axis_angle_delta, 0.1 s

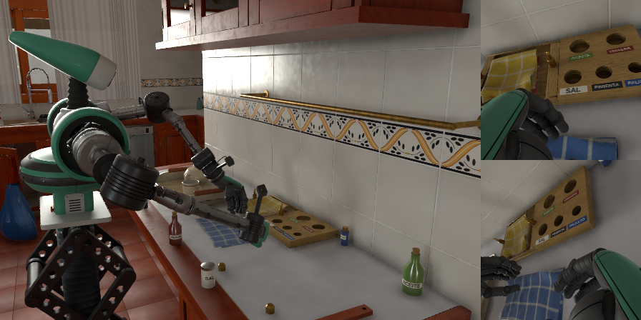R 421 -304 123, -13 97 -21, 89 3 -45, 33, tips 16 23 124, 21 71 125, 4 71 125, -12 71 122, -27 74 109. L 486 -135 95, 2 -32 -95, -93 -35 10, 32, tips 15 -23 124, 21 -70 125, 4 -70 125, -13 -71 121, -27 -73 109. Base. Camera -86 -1312 591, 43 87 -23, 90 -45 -1

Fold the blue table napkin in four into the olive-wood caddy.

right position: 0.0 -0.4 -0.1; rotation: -0.15 -0.88 0.45 5.6; gripper: 3.3; thumb: 0.0 0.0 0.0; index: 0.0 0.0 0.0; middle: 0.0 -0.1 0.0; ring: 0.0 0.0 0.0; little: 0.0 0.0 0.0
left position: 0.4 -1.1 -0.8; rotation: 0.46 -0.20 -0.86 7.5; gripper: 3.0; thumb: 0.0 -0.1 0.0; index: 0.0 0.1 0.0; middle: 0.0 0.1 0.0; ring: 0.0 0.0 0.0; little: 0.0 0.0 0.0
